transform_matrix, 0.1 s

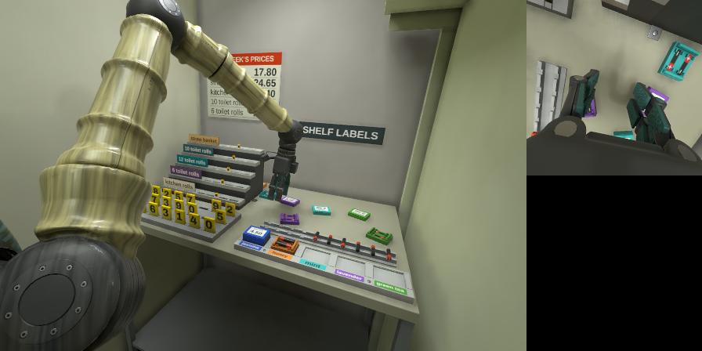R 580 -656 917, 7 11 -99, 78 -62 -1, 59. Camera -212 -368 1249, 92 -26 -30, -26 -96 4
matrix: 0.618 0.784 0.067 0.580 0.777 -0.621 0.107 -0.656 0.125 -0.014 -0.992 0.917; gripper: 0.059

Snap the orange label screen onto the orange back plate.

matrix: 0.619 0.784 0.053 0.635 0.780 -0.621 0.076 -0.674 0.092 -0.006 -0.996 0.915
